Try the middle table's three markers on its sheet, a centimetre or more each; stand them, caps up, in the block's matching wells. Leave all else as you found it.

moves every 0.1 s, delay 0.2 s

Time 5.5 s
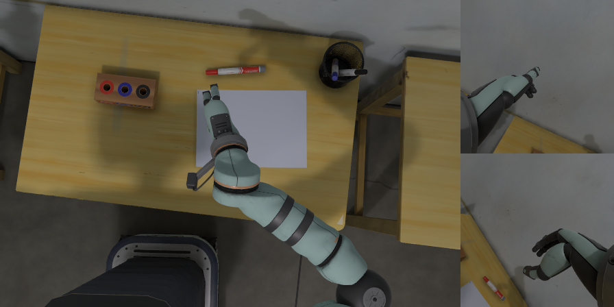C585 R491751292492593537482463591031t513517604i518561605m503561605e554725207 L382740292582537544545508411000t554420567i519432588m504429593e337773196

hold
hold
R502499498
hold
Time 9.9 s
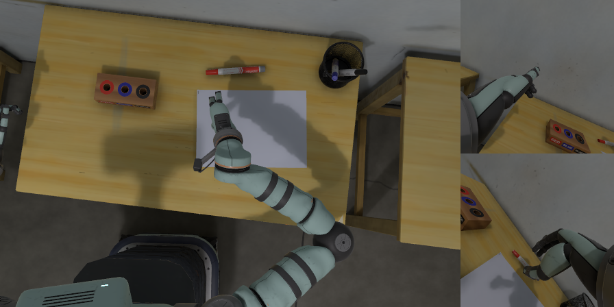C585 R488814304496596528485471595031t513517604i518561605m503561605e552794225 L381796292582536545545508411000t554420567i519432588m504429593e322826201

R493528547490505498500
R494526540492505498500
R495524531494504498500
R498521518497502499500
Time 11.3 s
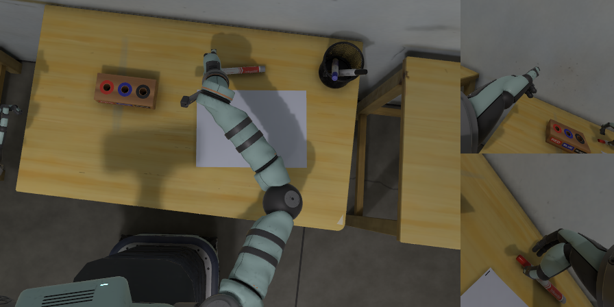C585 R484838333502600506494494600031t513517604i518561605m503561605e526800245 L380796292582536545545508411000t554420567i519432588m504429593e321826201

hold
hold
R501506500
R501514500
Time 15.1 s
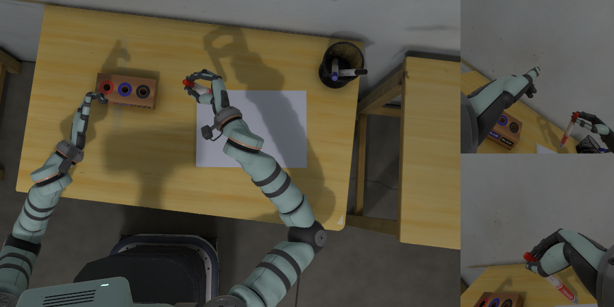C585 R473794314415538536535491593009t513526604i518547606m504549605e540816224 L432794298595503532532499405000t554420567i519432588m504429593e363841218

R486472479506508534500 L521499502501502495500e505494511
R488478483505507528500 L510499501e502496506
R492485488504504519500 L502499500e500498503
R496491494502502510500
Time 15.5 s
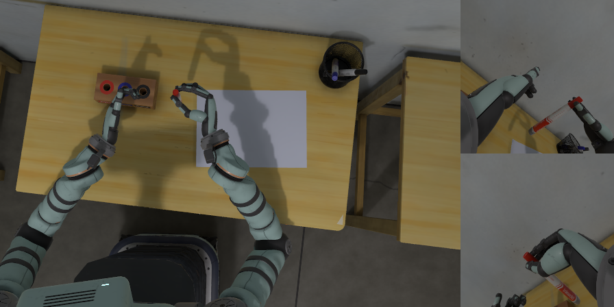C585 R467779305413486548548504588009t513526604i518547606m504549605e519836216 L448793300596493527527497404000t554420567i519432588m504429593e369839223

hold
hold
hold
hold
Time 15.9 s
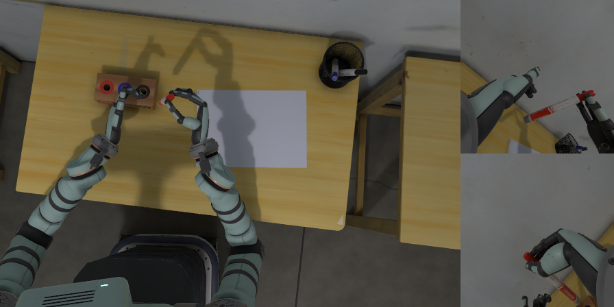C585 R466775302419470551550511586009t513526604i518547606m504549605e506841214 L449793300596492527527497404000t554420567i519432588m504429593e369838224

hold
R499498498 L499498499
hold
R499498499 L499498499
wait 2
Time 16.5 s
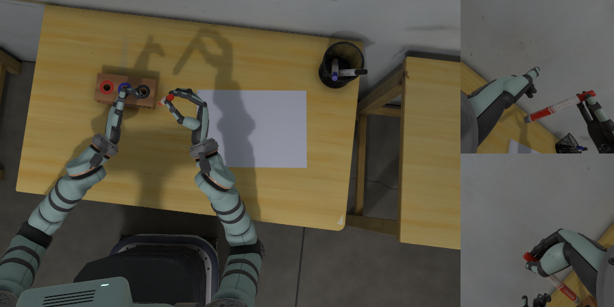C585 R465775302419470551550510586009t513526604i518547606m504549605e506841213 L448793300596492527527497404000t554420567i519432588m504429593e369838224

hold
L516498503500500497500e509497506
L532498507501501494500e519493512
L537497508e523491514
L535495506500500499500e527491512
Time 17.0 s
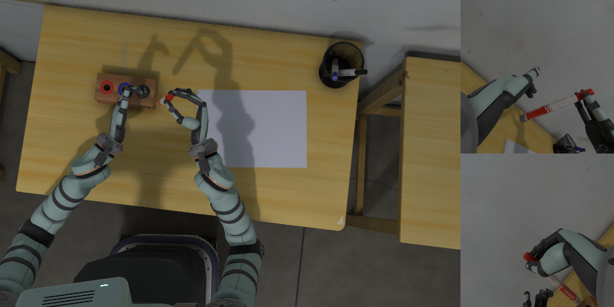C585 R465774302419470551550510586009t513526604i518547606m504549605e506841214 L453793301596489527527496404000t554420567i519432588m504429593e371838225

L528494502e525494507
L520495498
L512496497
L506497497
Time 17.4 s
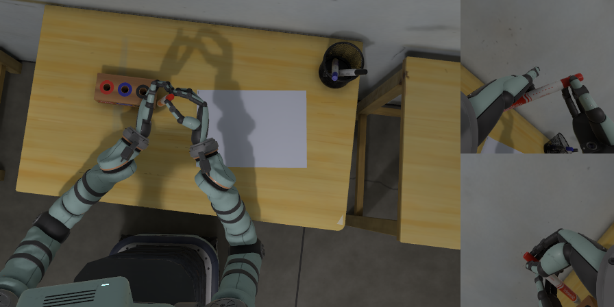C585 R466775302419470551550511586009t513526604i518547606m504549605e506841214 L467791304595487527526496404000t554420567i519432588m504429593e382834229

L502498498
hold
hold
Li500507497m500507497
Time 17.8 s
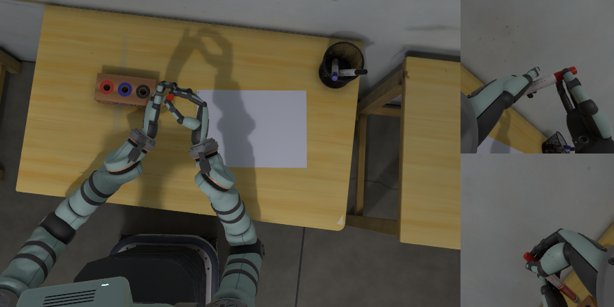C585 R465775302419470551550510586009t513526604i518547606m504549605e506841214 L470791303595487527526496404000t554420567i519432588m504429593e386834229

Li500511494m500512494
Li500511494m500512493
Li500509493m500511492
Li500508492m500509491
Li500507492m500508491
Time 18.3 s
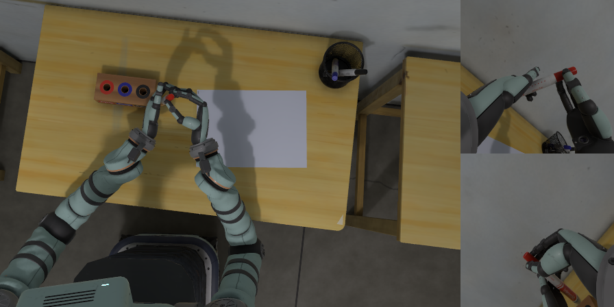C585 R465775302419470551550510586009t513526604i518547606m504549605e506841214 L470791303595487527526496404000t554420567i519443582m504442586e386834229

Li500506492m500507491
Li500505491m500506491
Li499504493m500506490
Li500500499m500502497
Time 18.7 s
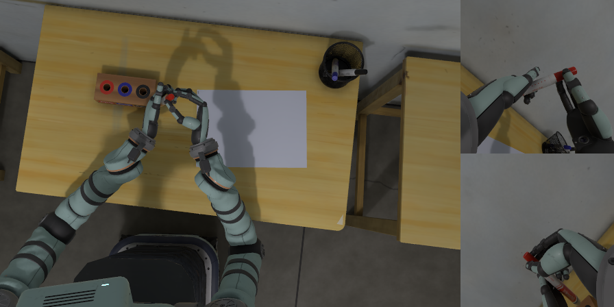C585 R465775302419470551550510586009t513526604i518547606m504548605e506841214 L470791303595487527526496404000t554420567i519452572m504452575e386834229

Rt503518494m500495498 Li500501498m500501498
Lt498499500i500502496m500501496
Lt497498499i500502495m500502494
Lt496498499i500503493m500502493
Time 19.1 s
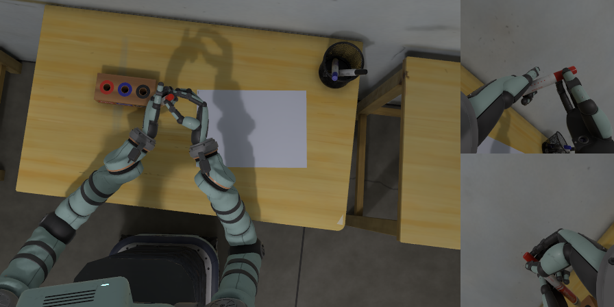C585 R465775302419470551550511586009t513526604i518547606m504548605e506841214 L470791303595487527526496404000t554420567i519454569m504455569e386834229

Lt496498499i500502492m500501492
Lt496498499i500502492m500500493
Lt497499499i500501492m500500492
Lt497499499i501501492m500499493
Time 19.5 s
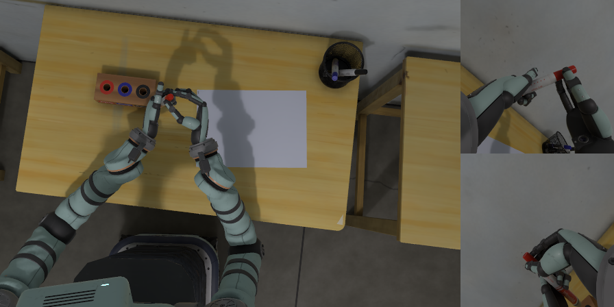C585 R465775302419470551550511586009t514525604i518546606m504548605e506841214 L470791303595487527526496404000t549417566i518459563m504457559e386834229

Li501500492m500499493
Rt501515496i499491496m500497499 Li501500493m500498493
Rt500505499i500497499m500499500 Li500499493
Rt500500499i500501500m500501500 Li500499493m500498494
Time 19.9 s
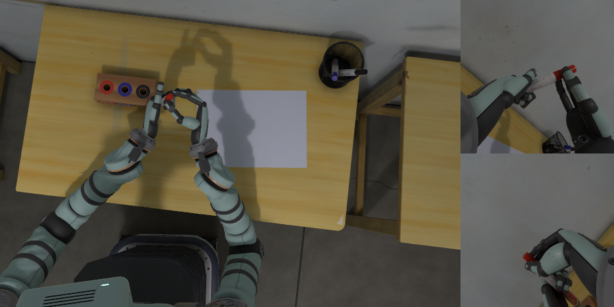C585 R465775302419470551550511586009t514525605i518546605m504547605e506841214 L470791303595487527527496404000t546416565i519462556m504458554e386834229

Rt500500499i500502500m500502500 Li500499493m500498494
Rt501501499i500503500m500503500 Lt502501501i501498493m500497494
Rt501501499i500504500m500504500 Lt504502501m500497494
Rt501500499i500508500m500507500 Lt506503502m500497494
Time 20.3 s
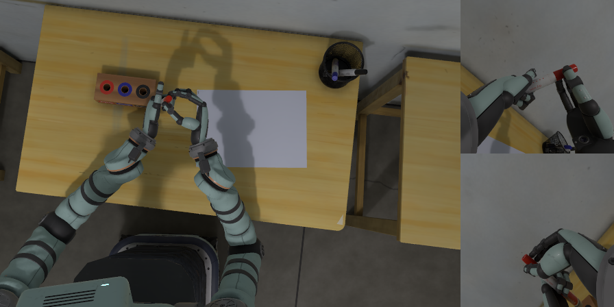C585 R465774302419470551550510586015t513519605i518547605m504548605e506841214 L470791303596488527526496404000t546416565i519464552m504460550e386834229

R500499499t500495499i500514500m500512500 Lt506503502
Rt500491499i500515500m500514500
Rt500492499i500511500
Rt500496500 Lm500497496
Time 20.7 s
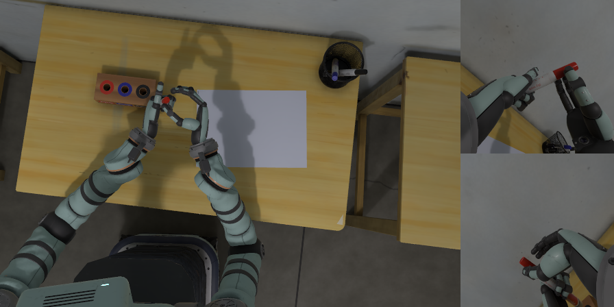C585 R465775302419470551550510586031t513514604i518558605m504558605e506841214 L470791303596487527526496404000t552419566i519464550m504462548e386834229

Rt500501501m500502501 Li500498497
R499498498t500504501
R500497493500498496500
R502496487499496493500
R503496484499496491500
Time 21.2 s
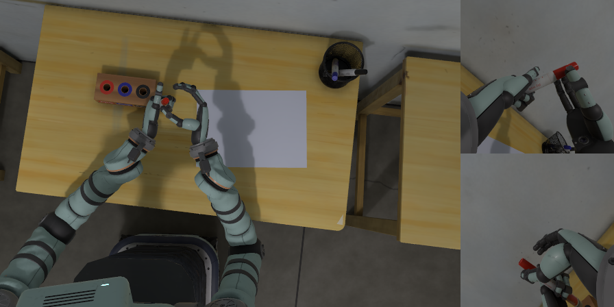C585 R465775302419470551550510586043t513511604i518566605m504566605e506841213 L470791303595487527526496404000t554419567i519465550m504462547e386834229

R503496485499496491500
R501497491499497495500
R499497496500498498500
hold
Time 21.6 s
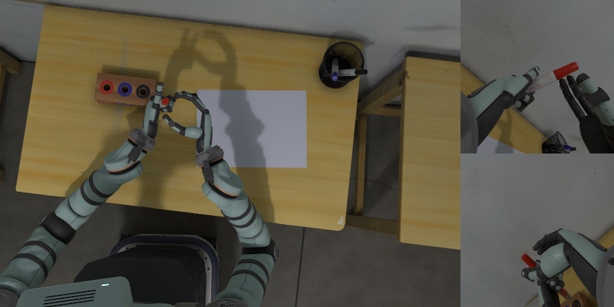C585 R467774296414481546546506589040t513513605i518566605m504566606e516838213 L470791303595487527526496404000t554419567i519465550m504462547e386834229

hold
hold
Rt513506500i500509500m500504501
Rt535524494i502527496m500515501
Rt543542481i504545484m500543494
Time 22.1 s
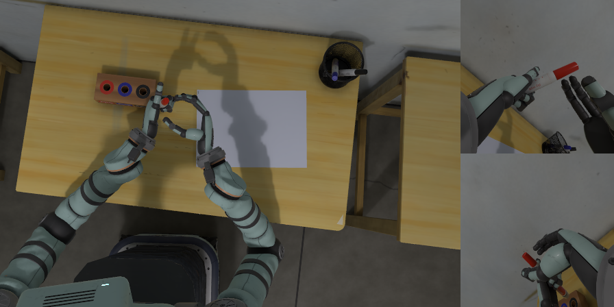C585 R466774295412482545545505589040t514513605i518566605m504566606e518837214 L470791303595487527526496404000t554419567i519465550m504462547e386834229

Rt530555467i504540480m500549487
Rt503554462i502524484m500540483
Rt489537473m500520487
Rt490516489i501505495m500511490
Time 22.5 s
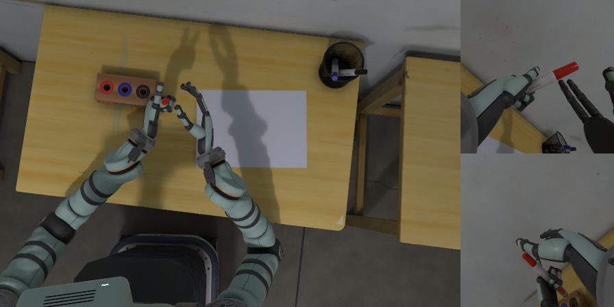C585 R466774295412482545545505589043t559550589i521607593m503605603e518837214 L470791303595487527526496404000t554419567i519465550m504462547e386834229

Rt494504499i500496502m500503497
Rt500499501i499478510m500486508
Rt501498502i498460508m501462512
Rt503496503i498461500m501452504
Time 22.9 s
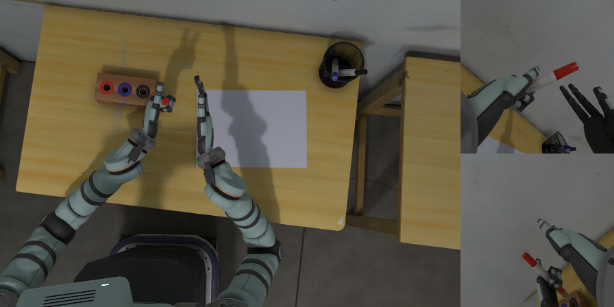C585 R466774295412482545545505589024t551585563i522616585m503626588e518837214 L470791303595487527526496404000t554419567i519465550m504462547e386834229

Rt503496503i499473493m500462496
Rm500481494
Ri500496498m500493497
hold
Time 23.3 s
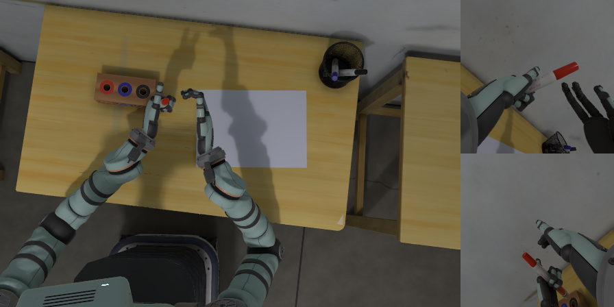C585 R466774295412482545545505589000t553582566i520571590m504578597e518837214 L470791303595487527526496404000t554419567i519465550m504462547e386834229

R498498500
R493497504501500500500
R486496508502501500500
R475493513
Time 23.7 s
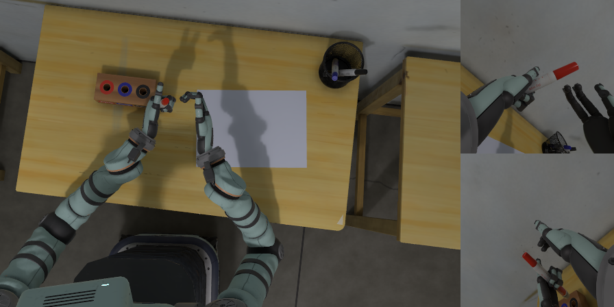C585 R466774296412482545545505589000t554580567i520568588m504571594e518837214 L470791303595487527526496404000t554419567i519465550m504462547e386834229

R466492516
R469492513
R477494507
R486496503
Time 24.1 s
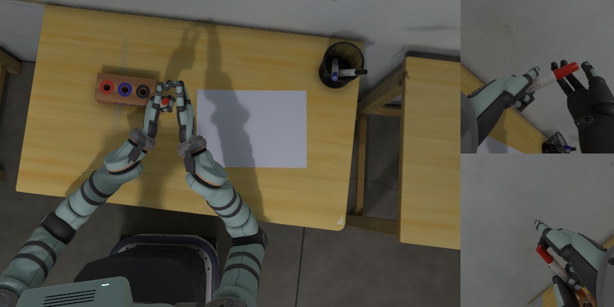C585 R455772302413481545545504589000t554580567i520568588m504571594e508837221 L470791303595487527526496404000t554419567i519465550m504462547e386834229

R493496500
hold
R499499499
hold
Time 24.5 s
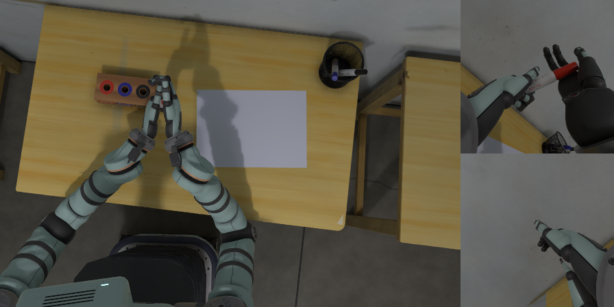C585 R449770304413481545545504589000t554580567i520568588m504571594e501836224 L470791303595487527526496404000t554419567i519465550m504462547e386834229

hold
R500498499i499494497m500493496
Ri499489494m500488493
Ri499490494m500488493
Ri500491493m500489492
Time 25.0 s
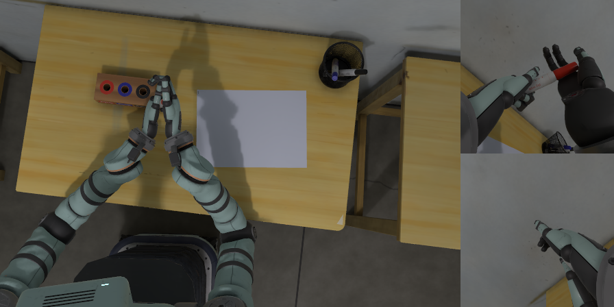C585 R449770304413481545545504589000t554580567i519566588m504569593e501836224 L470791303595487527526496404000t554419567i519465550m504462547e386834229

Ri500492492m500491492
Ri500493492m500492491
Ri500494492m500493491
Ri500495492m500495490
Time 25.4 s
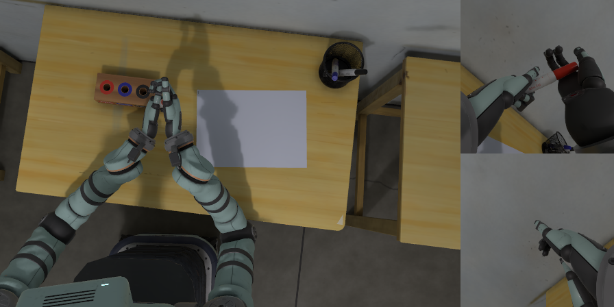C585 R450770304413481545545504589000t554580567i519553578m504554582e501836224 L470791303595487527526496404000t554419567i519465550m504462547e386834229

Ri500495491m500495490
Ri500495491m500494490
Ri500495491m500494490
Ri500499498m500499498
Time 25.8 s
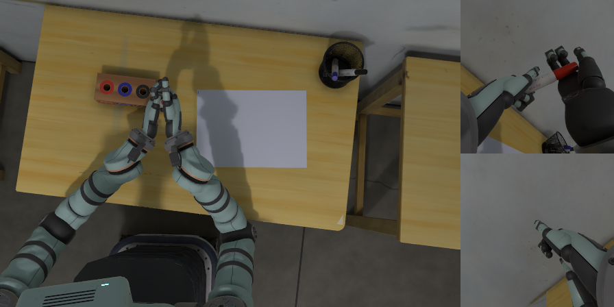C585 R450770304413481545545504589000t554580567i519546568m504546570e501836224 L470791303595487527526496404000t554419567i519465550m504462547e386834229

Rt499500500i500500499m500500499
Rt498501500i500500498m500500498
Rt497502499i500500496m500500496
Rt496502499i500500495m500500494
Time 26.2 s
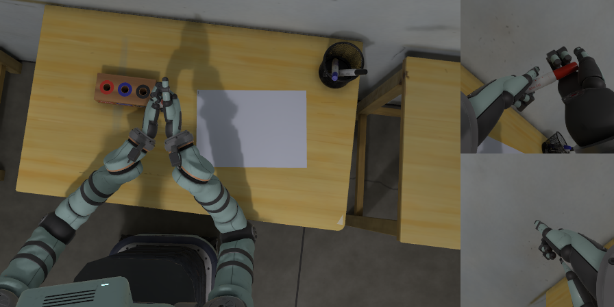C585 R450770304413481545545504589000t554580567i519543561m504542563e501836224 L470791303595487527526496404000t554419567i519465550m504462547e386834229

Ri500500494m500500493
Rt497501499i501500494m500501494
Rt497501499i501501494m500501493
Rt497501499i501501494m500502493
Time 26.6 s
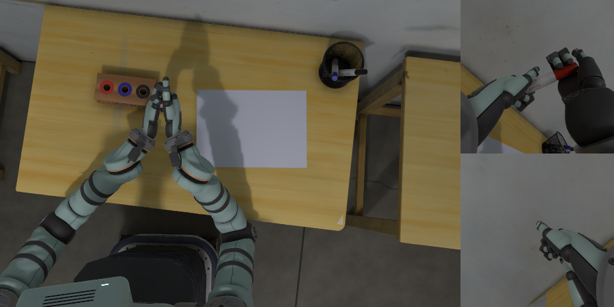C585 R449770304413481545545504589000t550582566i519543556m504542557e501836224 L470791303595487527526496404000t554420567i519465550m504462547e386834229

Rt497501500i500502494 Lm500498497
Ri500502494m500502494 Lm500497496
R501497499m500502494 L498499499i500497497
R501496499m500503494
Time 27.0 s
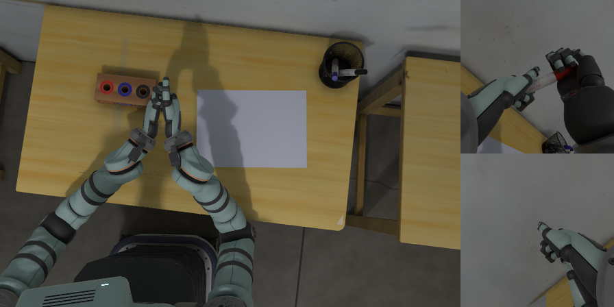C585 R449770304413481545545504589000t547583565i520541551m504541552e501836224 L470791303595487527527496404000t554420567i519465550m504462547e386834229

R501494498m500503494 L498500499i500496496m501496496
R502492498m500503494
R502489498 L497502499500500499500
R503486497 L497504500
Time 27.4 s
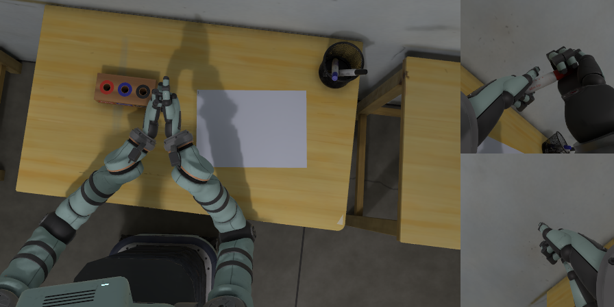C585 R449770304413481545545505589000t545584566i519540548m504539548e500836224 L470791303596487527526496404000t554420567i519465550m504462547e386834229

R503485498 L498502499
R503483498 L498501499i501497497m500497497
R503482497m500505498 L499502499
R503483497500500499500 L499502499
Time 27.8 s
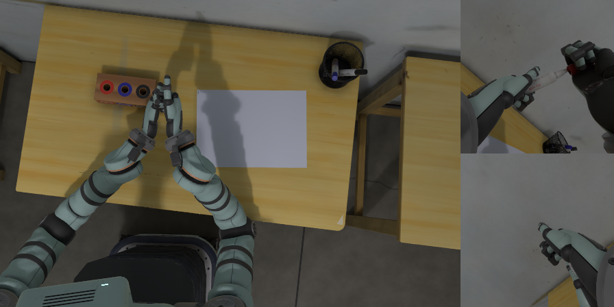C585 R451764304413481545545504589000t545584566i519540548m504538546e501833228 L470793303595487527526496404000t554420567i519465549m504462547e385835228

R502487498 L499501499
R501491498e504494506 L499500499
R500495499
R500497499
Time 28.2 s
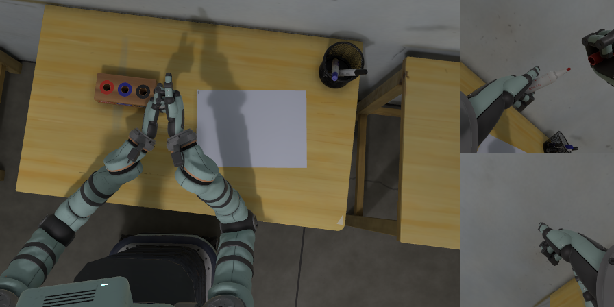C585 R452759303413482545545504589000t545584566i519540548m504539546e501830232 L469794303595486527526496404000t554420567i519465549m504462547e385835228

hold
hold
L492503504503502508500
L486509508506504518500
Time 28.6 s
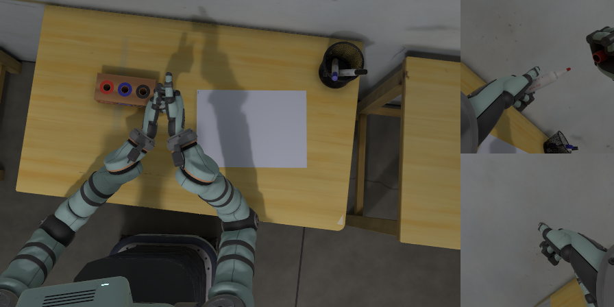C585 R452758303413482545545504589000t545584566i519540548m504539546e502829232 L469794303595486527526496404000t554420567i519465549m504462547e385835227

L486511509508505529500e452467539
L490510508511507537500i500498498m500498497e453452545
L499507503512508541500e466443544
L508504497512508543500i500497497e484439540
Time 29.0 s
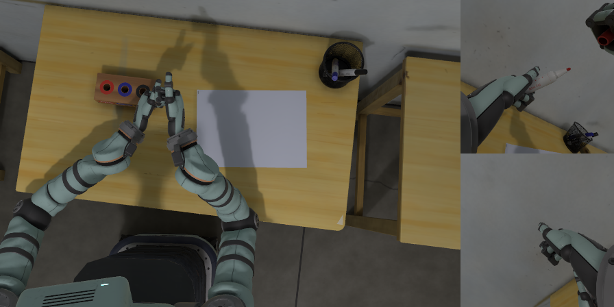C585 R452758303413482545545504589000t545584566i519540548m504539546e502829232 L465799307597516521519513403000t554420567i519465549m504462547e372828237

L512503494513508544500m500497497e500439535
L514504494514509544500e511442529
L515506494515510542500e519449522
L515508493517512540500e523458515
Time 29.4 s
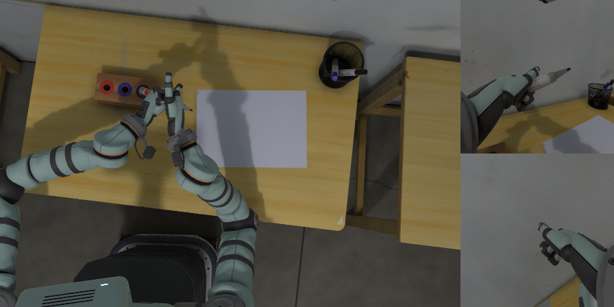C585 R452758303413482545545504589000t545584566i519540548m504539546e502829232 L468805306566573520486538409000t554420567i519465550m504462547e365798257

L514511492521516537500i501496497m500495497e522467510
L514514491523519534500m500496497e520475506
L513516491523520533500i500497497e521479503
L513517492523520532500m500497497e522482502
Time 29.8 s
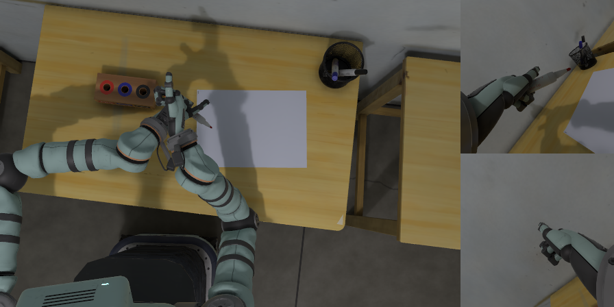C585 R452758303413482545545504589000t545584566i519540548m504539546e502829232 L473810304529589534448545427000t554420567i519465549m504462547e373785261

L512523491523520532500e523487500
L510530492522519530500e523494499
R499498499 L507532495516514521500e518504498
L503533496509509513500e512513497
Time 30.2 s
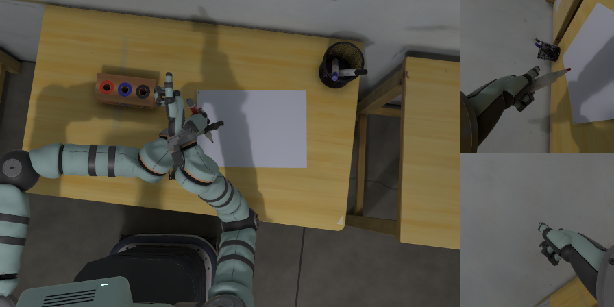C585 R452758303413482545545504589000t545584566i519540548m504539546e502829232 L477820302500579561412530462000t554420567i519465549m504462547e382778262

L500529497505505507500e507515497
L499523498503503504500e505513497
L499513498
hold
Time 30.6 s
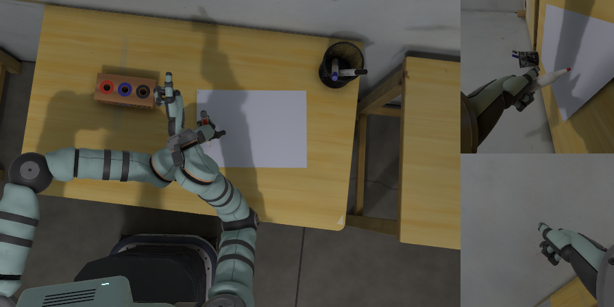C585 R452758303413482545545504589000t545584566i519540548m504539546e502829232 L479834301495569572404517477000t554420567i519465549m504462547e388781261

L500499499500500500500
hold
L499498499
hold
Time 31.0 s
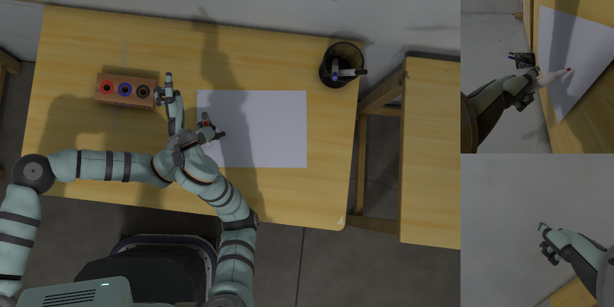C585 R452758303413482545545504589000t545584566i519540548m504539546e502829232 L479836301495569573404515478000t554420567i519465549m504462547e389783261

L499499499
L499501499
L500503499
L500503499
L499502499
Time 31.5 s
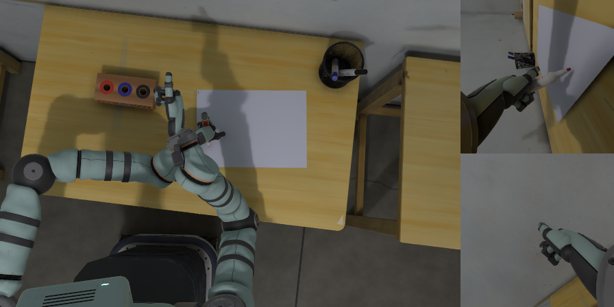C585 R452758303413482545545504589000t545584566i519540548m504539546e502829232 L478837301495569573404516478000t554420567i519465549m504462547e389784261

L499502499
L499503499
L499503499
L499498499
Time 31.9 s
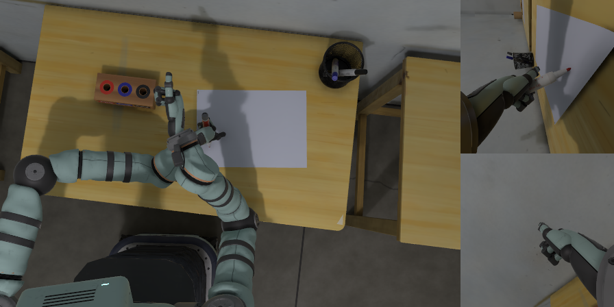C585 R452758303413482545545504589000t545584566i519540548m504539546e502829232 L479839301495569573404516478000t554420567i519465549m504462547e389785260

hold
hold
L500498499
hold
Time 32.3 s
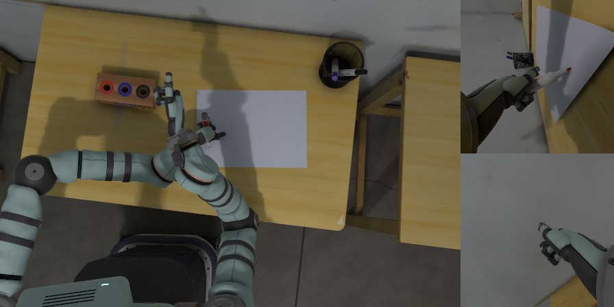C585 R452758303413482545545504589000t545584566i519540548m504539546e502829232 L479839301495569572404516478000t554420567i518465549m504462547e389785260

hold
L498498505
L497498511
L497498514
L497498513
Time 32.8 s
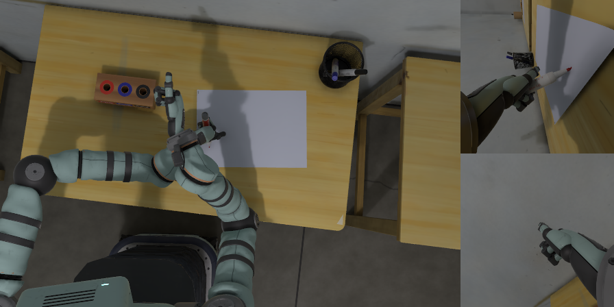C585 R452758303413482545545504589000t545584566i519540548m504539546e502829232 L478839302495569572404516478000t554420567i518465549m504462547e389785260

L497494508
L498490504
hold
L500496499
